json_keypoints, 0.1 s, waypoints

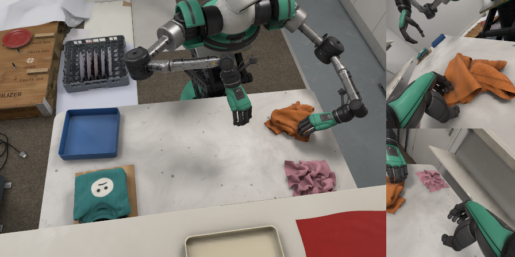R 525 -145 185, 0 0 -100, 98 18 0, 40, tips 15 20 124, 21 74 125, 4 74 125, -13 75 121, -28 77 109. L 588 172 20, -5 -16 -99, 29 94 -17, 40, tips 15 -19 124, 21 -75 125, 4 -74 125, -12 -75 121, -28 -77 109. Base. Camera 1065 -527 1093, -50 18 -85, 32 95 2
{"right": {"points": [524.3, -144.5, 305.3, 495.2, -150.1, 185.3, 554.0, -139.1, 185.4], "thumb": [15.1, 19.6, 124.2], "index": [21.2, 74.4, 125.4], "middle": [3.9, 74.4, 125.3], "ring": [-12.8, 75.1, 121.4], "little": [-27.6, 76.6, 109.3]}, "left": {"points": [594.4, 191.5, 138.6, 596.9, 200.6, 15.2, 579.5, 143.6, 25.4], "thumb": [15.1, -19.0, 124.0], "index": [21.0, -74.5, 125.4], "middle": [4.0, -74.4, 125.0], "ring": [-12.5, -74.7, 121.4], "little": [-27.6, -76.8, 109.3]}, "base": [0.0, 0.0, 0.000]}

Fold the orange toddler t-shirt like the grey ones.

{"right": {"points": [524.6, -144.9, 305.1, 495.4, -150.6, 185.1, 554.2, -139.6, 185.2], "thumb": [15.3, 19.4, 124.3], "little": [-27.6, 76.8, 109.3]}, "left": {"points": [594.2, 190.8, 135.2, 596.7, 199.9, 11.8, 579.3, 142.9, 22.1], "thumb": [15.2, -18.9, 124.0], "index": [20.9, -73.9, 125.1], "middle": [4.0, -73.8, 124.8], "little": [-27.5, -77.0, 109.3]}, "base": [-0.5, 0.0, 0.000]}
